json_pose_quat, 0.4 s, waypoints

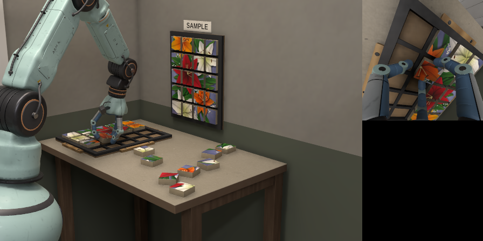R 378 214 32, -16 17 -97, 3 98 17, 52, tips 0 -32 146, 31 16 146, -31 16 146. Base. Camera -568 -1231 542, 64 72 -26, 75 -67 -1
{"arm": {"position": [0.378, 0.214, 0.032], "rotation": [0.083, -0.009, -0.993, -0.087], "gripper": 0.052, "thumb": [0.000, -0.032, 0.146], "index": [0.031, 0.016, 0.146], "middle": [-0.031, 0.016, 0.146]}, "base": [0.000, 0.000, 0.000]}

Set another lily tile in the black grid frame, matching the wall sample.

{"arm": {"position": [0.381, 0.213, 0.029], "rotation": [0.076, -0.011, -0.996, -0.050], "gripper": 0.037, "thumb": [0.000, -0.034, 0.146], "index": [0.028, 0.016, 0.145], "middle": [-0.027, 0.016, 0.145]}}
